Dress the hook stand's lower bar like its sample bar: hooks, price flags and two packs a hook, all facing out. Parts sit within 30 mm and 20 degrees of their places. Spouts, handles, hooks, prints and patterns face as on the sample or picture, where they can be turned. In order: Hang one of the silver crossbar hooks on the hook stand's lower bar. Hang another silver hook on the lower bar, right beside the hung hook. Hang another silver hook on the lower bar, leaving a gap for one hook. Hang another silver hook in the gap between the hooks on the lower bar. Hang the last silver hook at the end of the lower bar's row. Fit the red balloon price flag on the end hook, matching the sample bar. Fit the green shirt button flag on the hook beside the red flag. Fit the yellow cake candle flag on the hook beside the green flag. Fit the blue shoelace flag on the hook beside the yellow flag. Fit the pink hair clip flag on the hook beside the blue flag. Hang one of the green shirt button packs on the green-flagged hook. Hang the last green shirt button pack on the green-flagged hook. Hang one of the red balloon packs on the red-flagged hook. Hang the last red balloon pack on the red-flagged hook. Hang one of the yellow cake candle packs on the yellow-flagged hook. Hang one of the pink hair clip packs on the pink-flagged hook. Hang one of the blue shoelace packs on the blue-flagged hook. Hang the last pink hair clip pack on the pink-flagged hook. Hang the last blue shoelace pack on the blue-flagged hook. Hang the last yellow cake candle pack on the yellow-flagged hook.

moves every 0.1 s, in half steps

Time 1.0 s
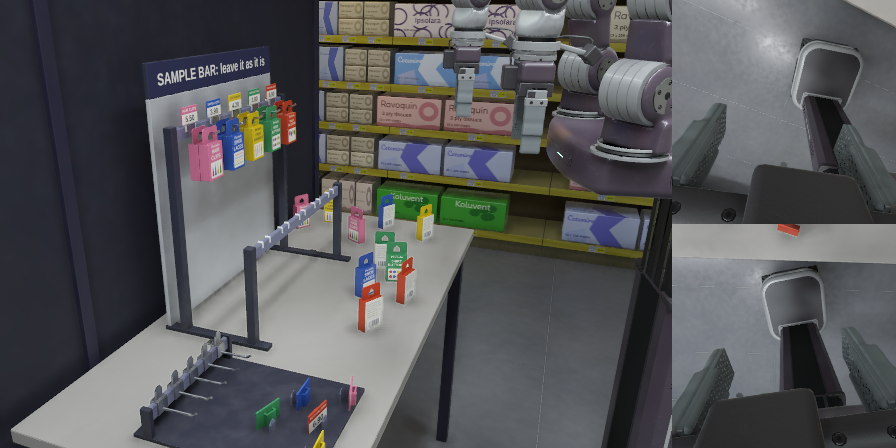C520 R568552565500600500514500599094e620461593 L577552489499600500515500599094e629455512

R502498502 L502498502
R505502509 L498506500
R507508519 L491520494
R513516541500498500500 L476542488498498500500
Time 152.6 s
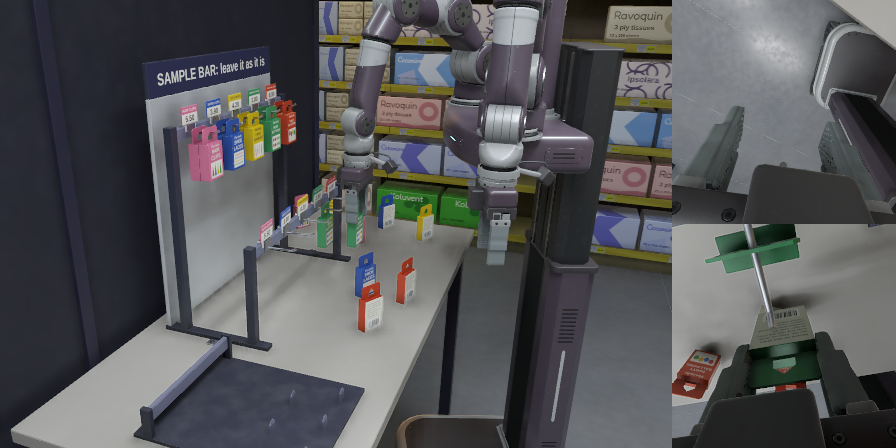C520 R514622592501600500536500593052e535500608 L569604495500600500501500600066e578481518

hold
hold
hold
R491500505500500502500
R478502511
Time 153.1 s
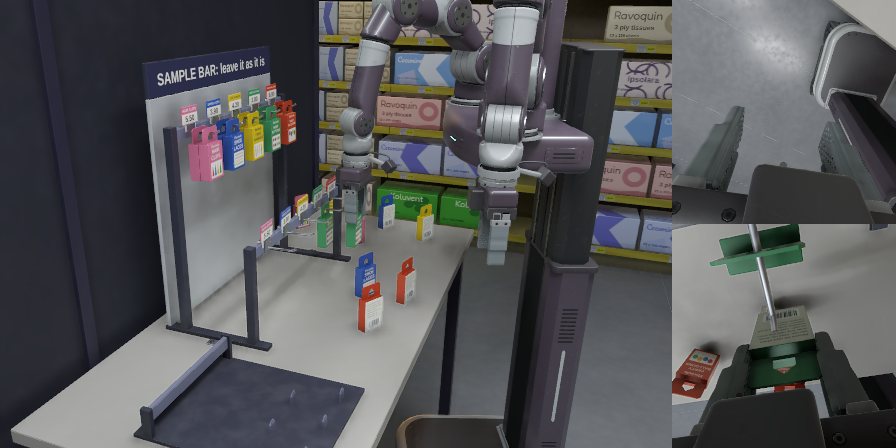C520 R513622593500600500535500594052e534501609 L569604495500600500501500600066e577481518

R469502515
R467502517
R469504515
R471506513502500502500
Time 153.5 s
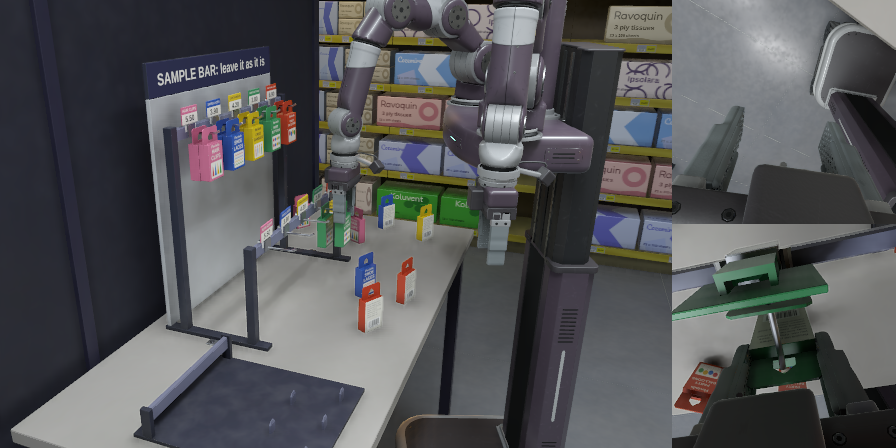C520 R506623595500600499535500594052e531503612 L569604495500600500501500600066e578481518

R476508512
R484508510
R493504505
hold
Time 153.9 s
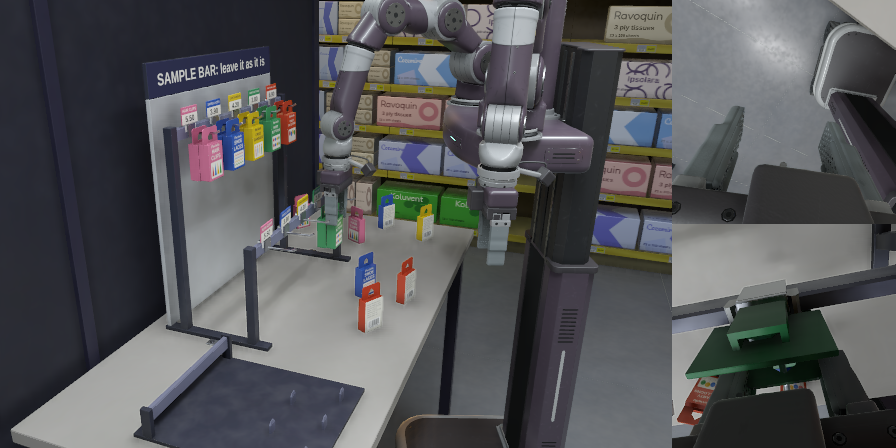C520 R502625597500600500535500594052e528505613 L569604495500600500501500600066e577481518

hold
hold
R502500502500500500514
hold
R502498502
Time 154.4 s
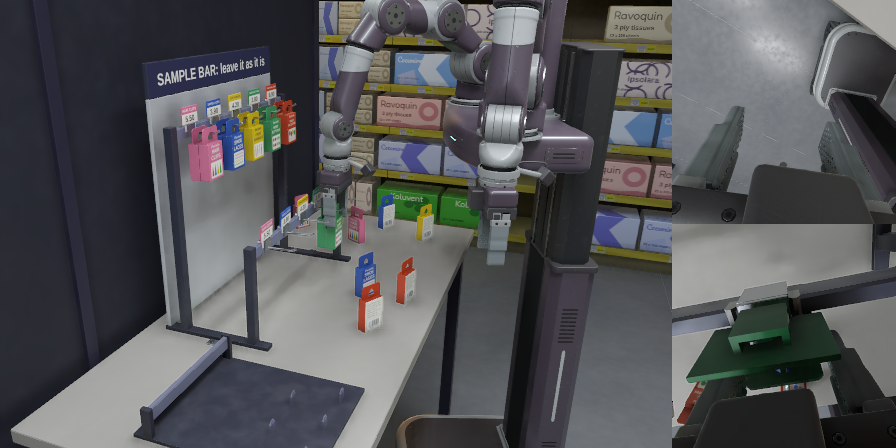C520 R502625597500600500535500594066e528506613 L569604495500600500501500600066e577481518

hold
R510498500
R521496495
R535494488500498500500
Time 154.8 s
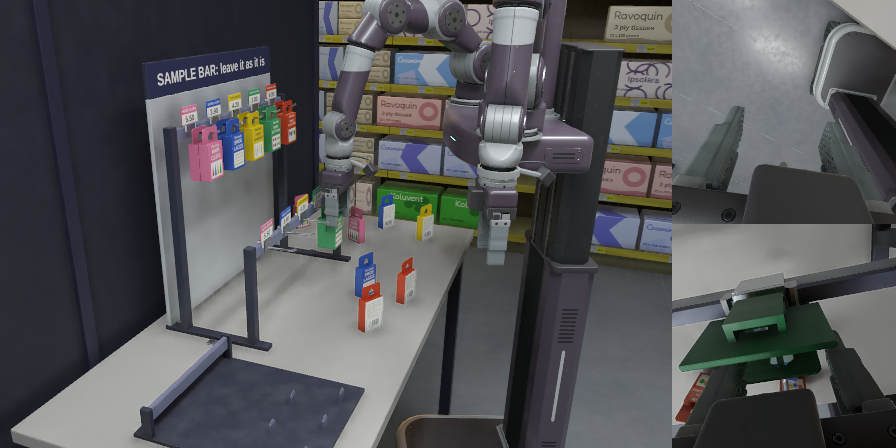C520 R504625596500600500535500594066e529505612 L569604495500600500501500600066e577481518

R548494482500494500500
R557496473498482500500
R560500467498464500500
R558504457500442500500
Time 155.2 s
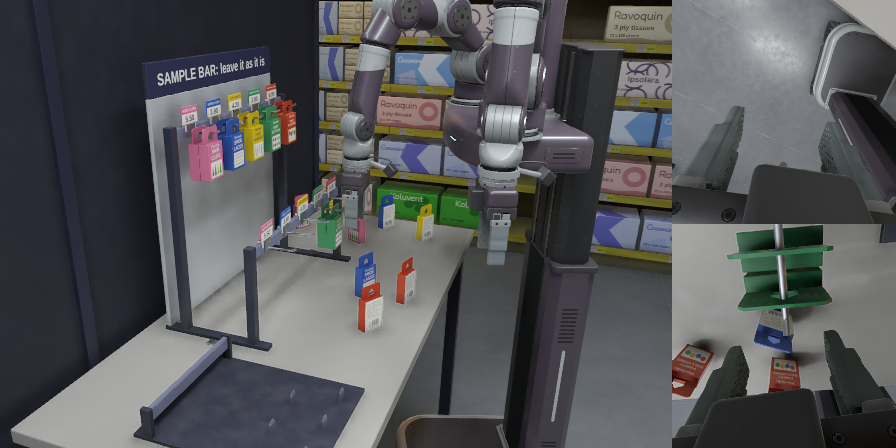C520 R515624590499600500521500598066e535502606 L569604495500600500501500600066e577481518

R557506449500424500500
R548508443500414498500
R534510445500410498500
R515510448500408500500
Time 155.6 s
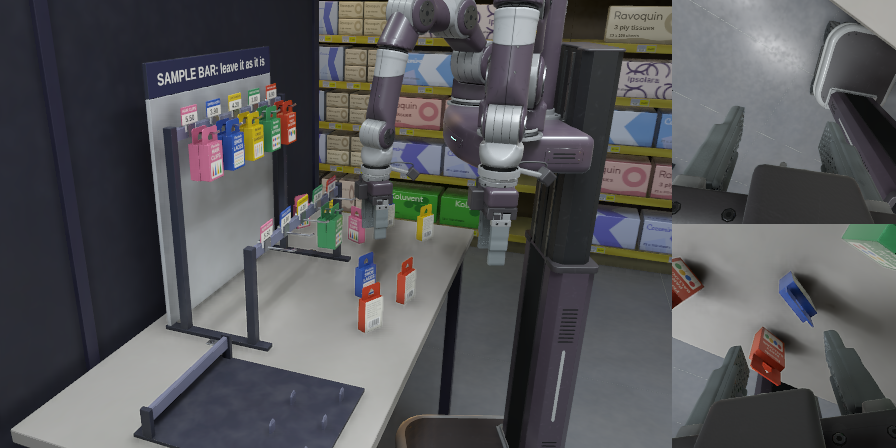C520 R525626578500600500460499592066e542504597 L570604495500600500501500600066e577481518

R498510451500408500500
R488512451500408500500
R482514450500408500500
R480514448500408500500
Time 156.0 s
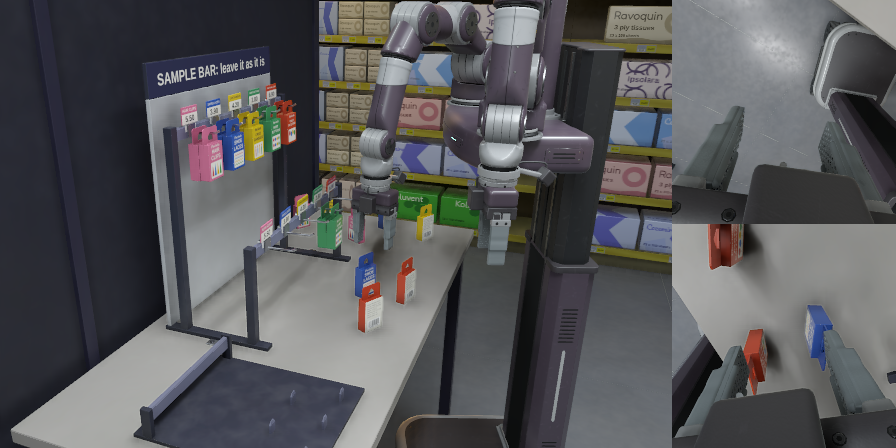C520 R523629567499600501410499544066e543510592 L569604495500600500501500600066e577481518

R485516447500408500500
R487518445498408500500
R490522441498408500500
R493522444500416500500
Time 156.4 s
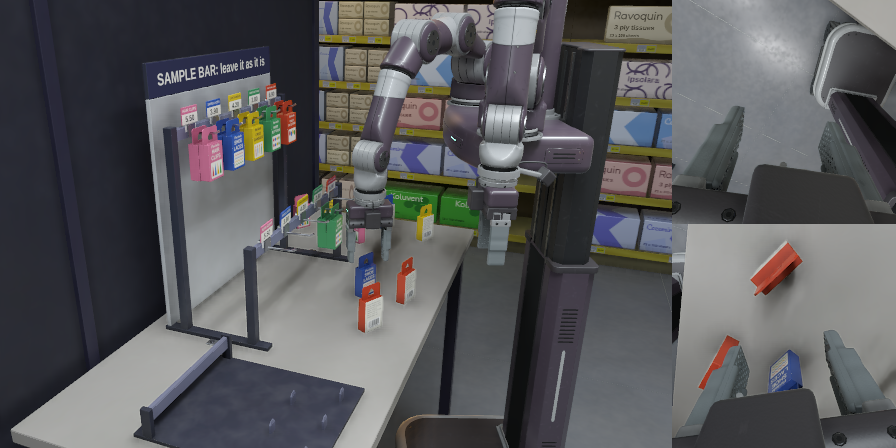C520 R520634554500600500403500476066e544520587 L569604495500600500501500600066e578481518

R496520451500428502500
R498514461498446502500
R500508476498466500500
R500504488500482500500
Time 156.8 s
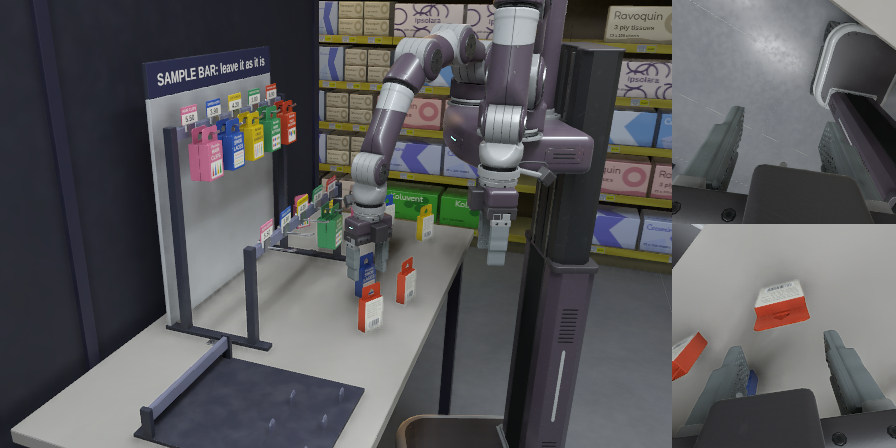C520 R520637546500600500420500440066e545528584 L569604495500600500501500600066e578481518

hold
hold
R502498502498500502500
hold
